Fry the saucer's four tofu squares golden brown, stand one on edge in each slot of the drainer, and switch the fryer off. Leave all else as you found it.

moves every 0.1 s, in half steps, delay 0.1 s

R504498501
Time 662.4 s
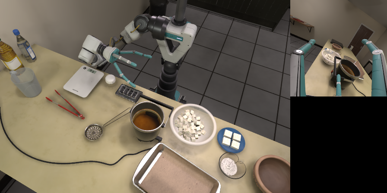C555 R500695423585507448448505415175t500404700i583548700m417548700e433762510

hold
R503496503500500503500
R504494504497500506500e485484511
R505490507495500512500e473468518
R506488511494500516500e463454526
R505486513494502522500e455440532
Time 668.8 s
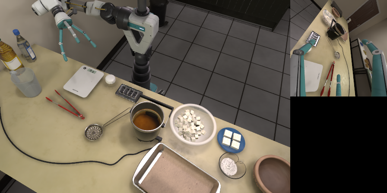C555 R422691449554545429437465430175t500404700i583548700m417548700e361703573

R465538422518496489500e480534409
R472548412521492492500e481532396
R484558405525490496500e486524379
R498566398530490500500e492512363
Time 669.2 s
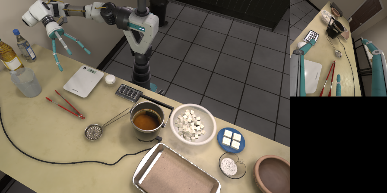C555 R416699436559549436438477425175t500404700i583548700m417548700e358708554

R512572395533488505500e500498354
R523576394537488512500e508482351
R530576398539488519500e518466349
R532574405541490526500e529450348
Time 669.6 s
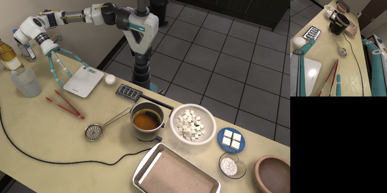C555 R417713418562562453445492417175t500404700i583548700m417548700e359706527

R530568414541492532500e540438358
R523560424540494539500e550426364
R514548434536496544500e556418378
R503534446533500546500e561412394
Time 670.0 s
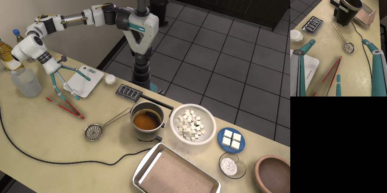C555 R421726405551582474450503413175t500404700i583548700m417548700e367695502

R492518455531502547500e566414406
R484502464528506547500e570416417
R479490470523508546500e569424430
R476482476518508543500
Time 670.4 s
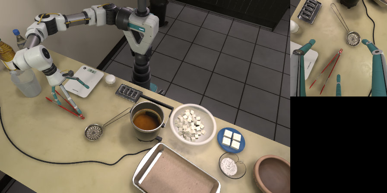C555 R418731398526596491448506415175t500404700i583548700m417548700e379680487

R478476483515508538500e557440458
R481474488510508531500e549448466
R484476494508508524500
R490482496505506515500
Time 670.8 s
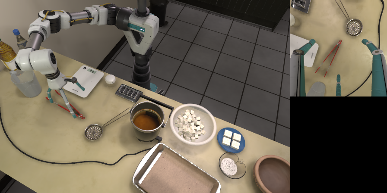C555 R412728395505600499443502418175t500404700i583548700m417548700e388670481

R494490497
hold
hold
hold
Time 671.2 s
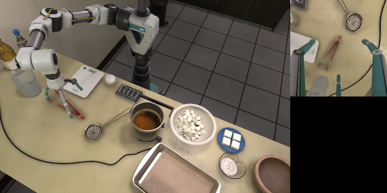C555 R410726395501600500442501419175t500404700i583548700m417548700e389669480

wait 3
R506496503
hold
hold
R504496504
hold
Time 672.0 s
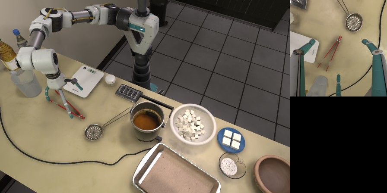C555 R411726395501600500442501419175t500404700i583548700m417548700e389669480

hold
R504500501t500501500i499500500m501500500
R503504500t500507500i494497500m506497500
R501512501t500512500i490494500m510494500
R503520503t500511500i490494500m510494500
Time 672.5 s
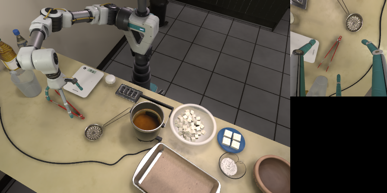C555 R411726395501600500442501419169t500409700i579546700m421546700e389669480

R503528503499500501500t500511500i491494500m509494500
R503534503t500511500i491494500m509494500
R503540503t500511500i491495500m509495500
R503544506t500511500i490495500m510495500
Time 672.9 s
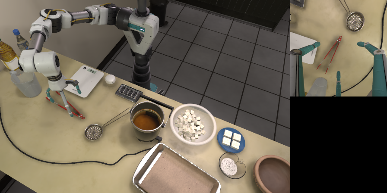C555 R411732395500600500442500419138t500425700i566537700m434537700e387672481

R503546506t500511500i490495500m510495500
R502544504t500511500i490494500m510494500
R502544504t500511500i490494500m510494500
R504546504t500511500i490494500m510494500
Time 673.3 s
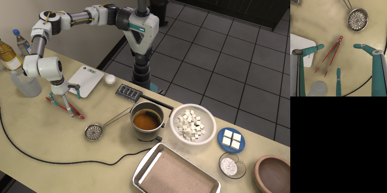C555 R410740396500600500442500419108t500440700i553530700m447530700e385676481

R504546504t500511500i490494500m510494500
R504544504500500503500t500512500i490494500m510494500
R503544503t500512500i490494500m510494500
R502542504t500512500i490494500m510494500
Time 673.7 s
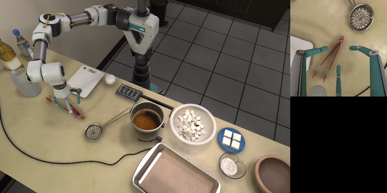C555 R411748396500600500442500419078t500456700i540523700m460523700e384679481

R502540504t500511500i489494500m511494500e494518500
R503538503t500506499i493496499m507496499e497516497
R503534503t500519495i477487493m523487493
R503532500t500503499i497498499m503498499
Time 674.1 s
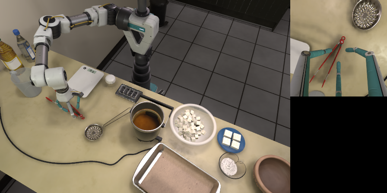C555 R410755397499600500442499419050t500469699i527516699m473516699e383682481

R501526501t500496502i504502502m496502502
R501522501t500490503
R503524503t500489503
R501528501t500488504i501501500m499501500
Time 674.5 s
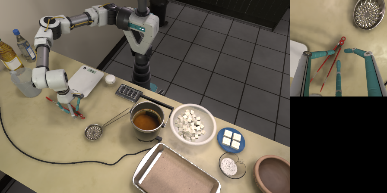C555 R411757397500600500442499419044t500476697i526515700m474515700e383683481

Rt500490504
Rt500500501
Rt500503499
Rt500505499
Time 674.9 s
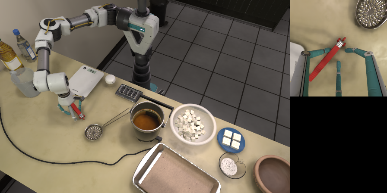C555 R410762397499600500442500419053t500464701i527516699m473516699e382684481

hold
hold
hold
R503488500t500497499i504502500m496502500
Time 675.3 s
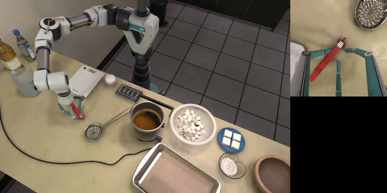C555 R410761397499600500442499419050t500468700i527516699m473516699e382684481

R503478500t500491499i508505500m492505500
R503460500t500487500i512507500m488507500
R504448501t500486500i513507500m487507500
R503442503i509505500m491505500
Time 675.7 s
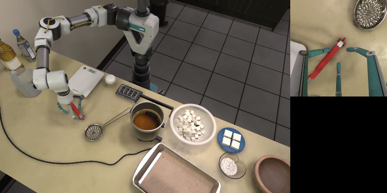C555 R410757396499600500442499419073t500456700i537522700m463522700e383682481

R503442503
R501450501
R504460501
R503476500
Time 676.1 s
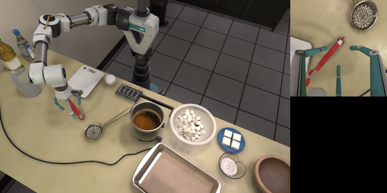C555 R410748396499600500442499419087t500450699i543525699m457525700e384678482

hold
hold
hold
R502498504500502500500t500503500i498499500m502499500
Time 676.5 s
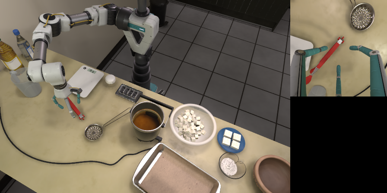C555 R410746396499600500442499419087t500450699i543525699m457525699e384678482

R502500507500504500500t500508500i493496500m507496500
R498502511500510500500t500512500i490494500m510494500
R495506517500516500500t500512500i490494500m510494500
R493510523500522500500t500510500i490494500m510494500
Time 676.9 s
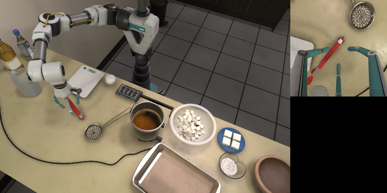C555 R410747398499600500438499422064t500462699i534519700m466519700e383678483

R493512526501526499500t500509499i487493498m513493498
R493516526501526499500t500501500i499499500m501499500
R493518523500524500500t500504499i495497499m505497499
R495520520500518500500t500499501i502501501m498501501e485508516
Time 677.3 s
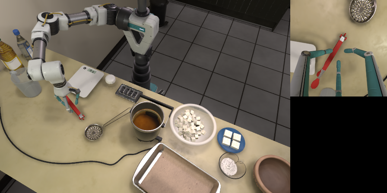C555 R408750402500600500427500432048t500469699i526515699m474515699e380679486

R497520516500514500500e489506512
R499522510
R502524504500504500500
R501522501m499501500
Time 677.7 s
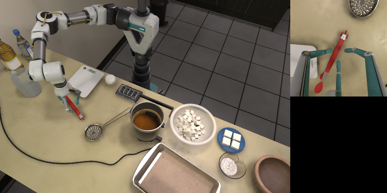C555 R407754404500600500423500437049t500468700i526515699m474515699e378680488

R501516501
R503510503
R504506501
hold
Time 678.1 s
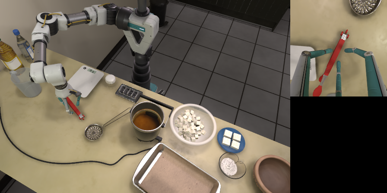C555 R407757404500600500422500437050t500468700i526515699m473516699e378681488

R503500500
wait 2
R503488503t500495500i505503500m495503500
R503478503t500489500i510506500m491505500
R503460503t500485500i514508500m487507500
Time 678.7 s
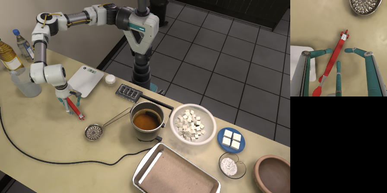C555 R407756404500600500423500437056t500465700i529517699m470517699e378681488

R503450500t500487500i512507500m488507500
R503442500
R503440500
R503448503
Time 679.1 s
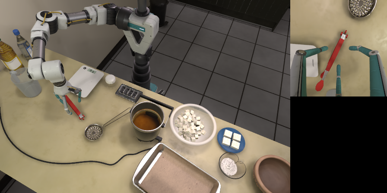C555 R407748404500600500422500437087t500450700i543525700m457525700e379677488

R504460501
R504476501
hold
hold
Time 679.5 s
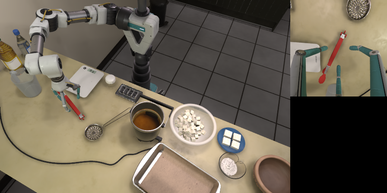C555 R407742404500600500423500437087t500450700i543525699m456525699e379675488

hold
R504498498t500503500i498499500m502499500
R506500497t500508500i493496500m507496500
R511502494500498500500t500512500i490494500m510494500
R515504489500494500500t500512500i490494500m510494500
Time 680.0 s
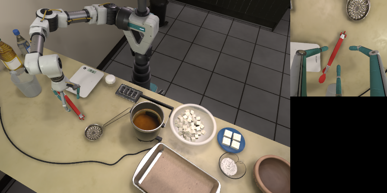C555 R408742404500600500423500437076t500456700i539522700m461523700e380675488

R519506485500492500500t500510500i490495500m510494500
R523508480500492500500t500510498i487493498m513493498
R523510480500492500500t500502500i499499500m501499500
R522512482499492501500t500504499i496497499m505497499
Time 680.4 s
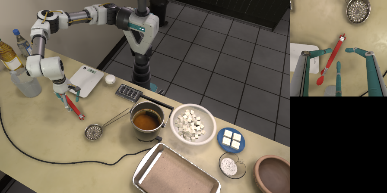C555 R410744401500600501425501433045t500470699i524514699m475514699e382676484

R516516488t500499501i503502501m498501501
R514520491499496499500
R510524495
R506524500500498500500t500499500i501500500e499510499
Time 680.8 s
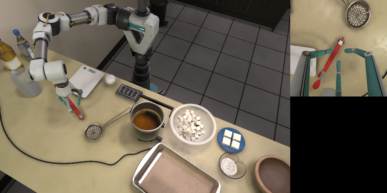C555 R413747398500600500428500431049t500469700i527516699m474515699e383678482

R504520501
R504514501
R503508500
R501506501
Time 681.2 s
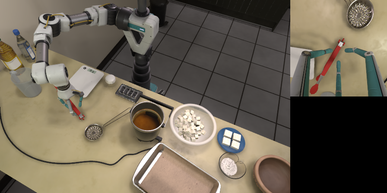C555 R413751398500600500428500431049t500468700i527515699m473515699e383679482

hold
hold
hold
R497498506t500497500i502502500m497502500
R491500510t500492500i507504500m492505500
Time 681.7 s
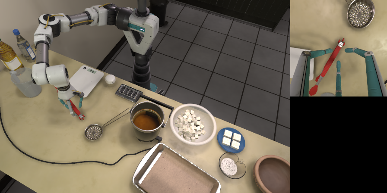C555 R413752398500600500428500431050t500468700i527516699m473515699e383679482

R477500520t500487500i511507500m488507500
R465502527t500485500i514508500m486508500
R452502535500502500500
R447504538
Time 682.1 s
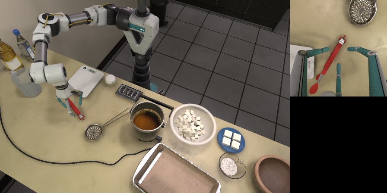C555 R408752401500600500428500431082t500452700i541524699m459524700e379680487

R448504534
R452504526
R458502513
R465500503
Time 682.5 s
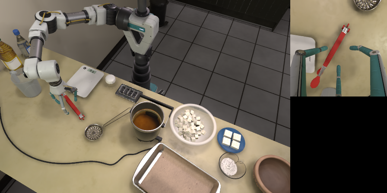C555 R399753407500600500427500431088t500450700i544525699m456525699e374681493

R470498492
R475496486
R478496480
R481494480
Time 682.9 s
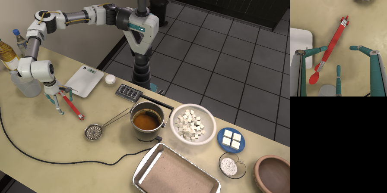C555 R393753405500600500427500431088t500449700i544525699m456525699e375682492

R482490478
R489482479
R503474479
R520470478499496501500
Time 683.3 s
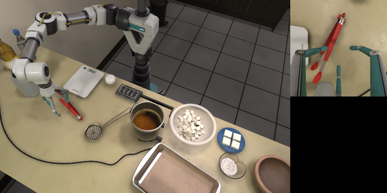C555 R390752401500600500427500431088t500449700i544525699m456525699e377681489

R544474475499494501500e526484472
R561480474500490500500
R570484474500490500500
R570488477500490500500
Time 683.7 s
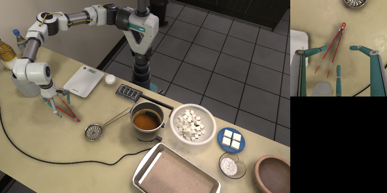C555 R397748397500600500430500428088t500449700i544525699m456525699e382679484

R557492482500492500500
R540494488500494500500
R524496495
hold
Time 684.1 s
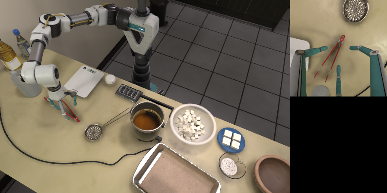C555 R406747394500600500434500425088t500449700i544525699m456525699e385678480

hold
hold
hold
R501502501t500506500i495497500m505497500
R500508500499498501500t500511500i490494500m510494500
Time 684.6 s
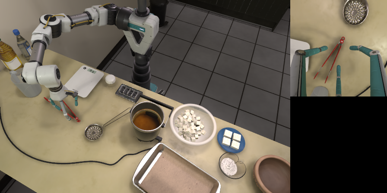C555 R407747393500600500434500425085t500451700i543525699m457525699e385678480

R500518500t500511500i490494500m510494500
R499526499t500510498i487493498m513493498
R500534497500498500500t500501500i499499500m501499500
R500540497500496500500t500508499i491495499m509495499
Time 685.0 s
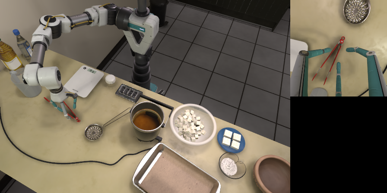C555 R406751393500600500435500424057t500464699i529517698m471517698e385680480

R501542499t500499501i503502501m497502501
R500538500
R501532501i505503501
R501524501
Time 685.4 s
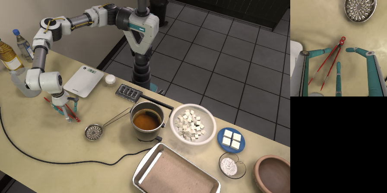C555 R406758393500600500436500423061t500463700i532519699m468519699e384684480

R504516501
R504508501
hold
R501500501
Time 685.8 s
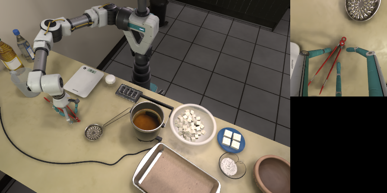C555 R406761393500600500436500423061t500463700i532519700m468519699e384685480

hold
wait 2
Rt500503500i498498500m502499500
Rt500505500i496497500m504497500
Rt500505500i496497500
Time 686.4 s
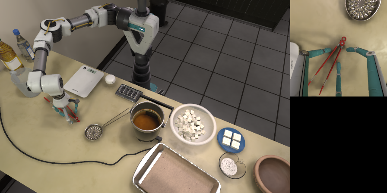C555 R406761393500600500436500423059t500465700i531518700m469518699e384685480

Rt500505500i495498500m504497500
Rt500505500i495498500m504498500
Rt500501500i495498500m505498500
Rt500499500i495497500m504498500
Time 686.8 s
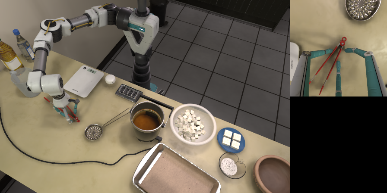C555 R406761393500600500436500423046t500471700i525515700m474515699e384685480

Ri496497500m504498500
Ri496497500m504497500
Ri495497500m504497500
Ri495497500m504498500
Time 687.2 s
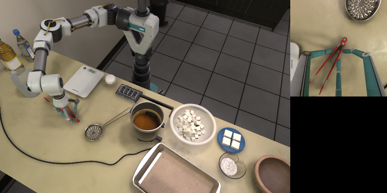C555 R406761393500600500436500423038t500469700i519511700m479512699e384685480

Ri495497500m504498500
Ri495497500m504498500
Ri495497500m504497500
Ri495497500m504497500
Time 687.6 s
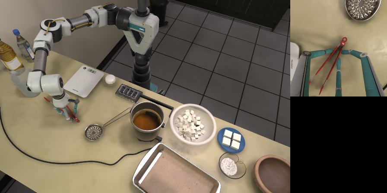C555 R406761393500600500436500423030t500469700i513507700m484510700e384685480

Ri495497500m504497500
Ri495497500m505497500
Ri495497500m505497500
Ri500500499m505497500
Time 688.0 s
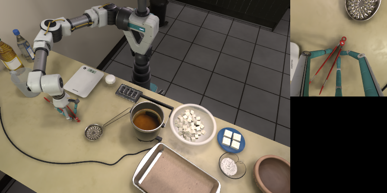C555 R406761393500600500436500423023t500468700i508505700m489507700e384685480

Rm505497500
Rm505496500
Rm506496499
Rt500504499i497498499m504496497
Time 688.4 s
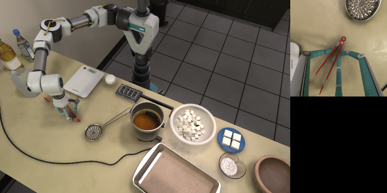C555 R406761393500600500436500423020t500468700i508505699m494505701e384685480

Rt500509498i492495497m508494495
Ri492495497
hold
Rm507494497
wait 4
R503490503499500499500
R500480503496500496500
